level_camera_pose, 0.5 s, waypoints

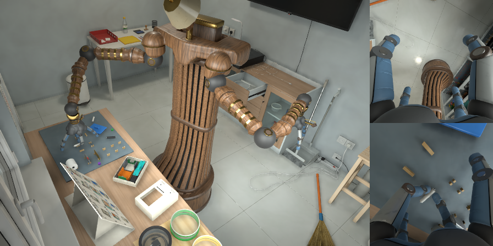R -649 1243 1315, 0 100 0, 63 0 -78, 12, tips 0 -16 179, 122 0 174, 0 16 179, -121 0 174. L 749 1068 1276, 0 100 0, 23 0 -97, 195, tips 0 110 179, 110 0 179, 0 -110 179, -110 0 179. Base. Camera 1279, 4 62 79, 100 -6 0
R338811579500600500563500422012t500500500i500500500m500500500r500500500 L687767569500600500523500403195t500500500i500500500m500500500r500500500 B500500500

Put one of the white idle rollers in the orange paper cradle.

R338811579500600500563500422008t500503500i524500483m500497500r475500483
